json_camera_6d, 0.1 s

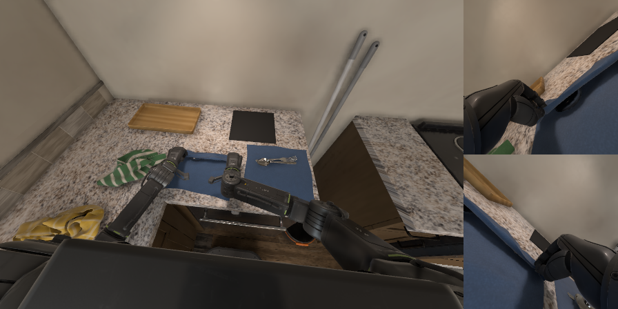R 1 31 723, 5 13 99, 9 -99 12, 0, tips 10 39 102, 15 46 106, 3 46 105, -11 42 102, -24 43 92. L -221 8 731, 4 13 99, -8 99 -13, 0, tips 10 -43 100, 18 -47 106, 1 -47 105, -11 -42 102, -23 -43 92. Base. Head 6 54. Camera 1541, 0 -58 -81
{"right": {"position": [0.001, 0.031, 0.723], "rotation": [-0.995, -0.079, 0.064, 0.086, -0.989, 0.122], "gripper": 0.000, "thumb": [0.010, 0.039, 0.102], "index": [0.015, 0.046, 0.106], "middle": [0.003, 0.046, 0.105], "ring": [-0.011, 0.042, 0.102], "little": [-0.024, 0.043, 0.092]}, "left": {"position": [-0.221, 0.008, 0.731], "rotation": [0.996, 0.076, -0.055, -0.082, 0.989, -0.127], "gripper": 0.000, "thumb": [0.010, -0.043, 0.100], "index": [0.018, -0.047, 0.106], "middle": [0.001, -0.047, 0.105], "ring": [-0.011, -0.042, 0.102], "little": [-0.023, -0.043, 0.092]}, "base": [0.000, 0.000, 0.000], "head": [0.100, 0.948]}

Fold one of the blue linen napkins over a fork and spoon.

{"right": {"position": [0.001, 0.031, 0.723], "rotation": [-0.995, -0.078, 0.065, 0.086, -0.989, 0.122], "gripper": 0.007, "thumb": [0.012, 0.028, 0.105], "index": [0.017, 0.049, 0.106], "middle": [0.003, 0.049, 0.105], "ring": [-0.011, 0.049, 0.102], "little": [-0.023, 0.050, 0.092]}, "left": {"position": [-0.221, 0.008, 0.731], "rotation": [0.996, 0.076, -0.055, -0.082, 0.989, -0.127], "gripper": 0.007, "thumb": [0.013, -0.028, 0.105], "index": [0.017, -0.049, 0.106], "middle": [0.003, -0.049, 0.105], "ring": [-0.011, -0.049, 0.102], "little": [-0.024, -0.050, 0.092]}, "base": [0.000, 0.000, 0.000], "head": [0.100, 0.948]}
